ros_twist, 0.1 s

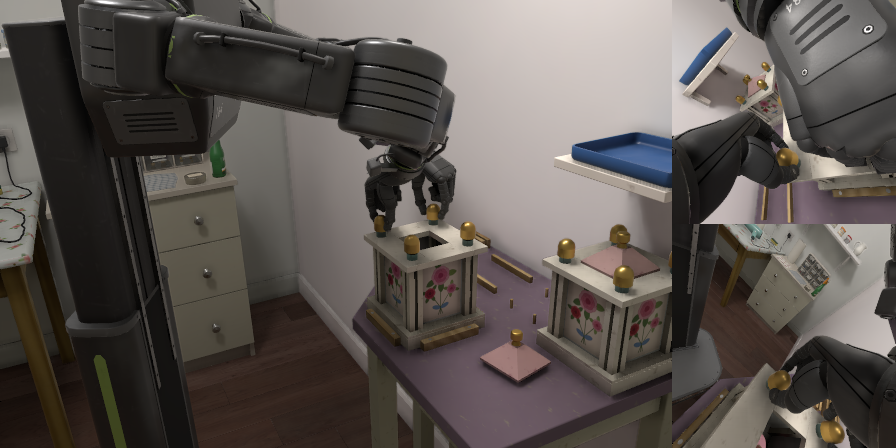R 351 53 177, 1 -2 -100, -52 85 -3, 10, tips 13 25 104, 13 58 105, 6 36 62, -8 34 55, -18 33 49. L 438 101 177, -2 1 -100, -78 62 2, 11, tips 13 -25 104, 13 -59 106, 5 -36 62, -8 -34 55, -18 -33 50. Base. Camera 352 -877 555, -8 92 -37, 100 6 -6

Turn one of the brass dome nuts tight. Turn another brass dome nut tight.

right_twist: {linear: {x: 0.006, y: -0.006, z: -0.002}, angular: {x: 0.02, y: -0.06, z: -1.87}}
right_gripper: {position: 0.000}
right_thumb: {thumb_x: 0.005, thumb_y: 0.010, thumb_z: -0.004}
right_index: {index_x: 0.010, index_y: -0.010, index_z: -0.002}
right_middle: {middle_x: 0.000, middle_y: 0.000, middle_z: 0.000}
right_ring: {ring_x: 0.000, ring_y: 0.000, ring_z: 0.000}
right_little: {little_x: 0.010, little_y: 0.001, little_z: 0.000}
left_twist: {linear: {x: 0.008, y: 0.003, z: -0.005}, angular: {x: 0.06, y: 0.01, z: -1.87}}
left_gripper: {position: 0.000}
left_thumb: {thumb_x: 0.008, thumb_y: -0.076, thumb_z: -0.018}
left_index: {index_x: 0.017, index_y: 0.083, index_z: -0.019}
left_middle: {middle_x: 0.001, middle_y: 0.003, middle_z: -0.026}
left_ring: {ring_x: 0.000, ring_y: 0.001, ring_z: -0.024}
left_little: {little_x: -0.001, little_y: 0.000, little_z: -0.023}
cmd_vel: {linear: {x: 0.000, y: 0.000}, angular: {z: 0.00}}
